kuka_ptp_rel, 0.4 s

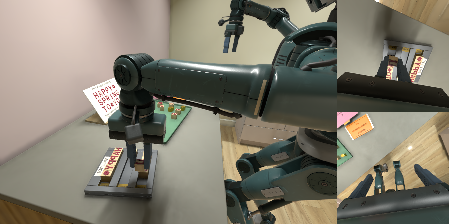R joints 127 37 -99 104 -58 97 -114, 393 -136 277, 0 0 -100, 0 -100 0, 110. L joints 94 104 -95 95 -92 89 114, 287 603 69, 0 1 -100, 84 54 1, 23. Torso joints 331. Base. Camera 60 784 338, 57 -70 -43, -77 -64 3

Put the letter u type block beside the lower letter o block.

R: PTP_REL {A1 0.03, A2 0.03, A3 0.02, A4 0.06, A5 0.02, A6 0.00, A7 0.05}
L: PTP_REL {A1 -1.65, A2 1.05, A3 -2.30, A4 0.22, A5 0.00, A6 -4.15, A7 2.94}
L: GRIP(11.8)
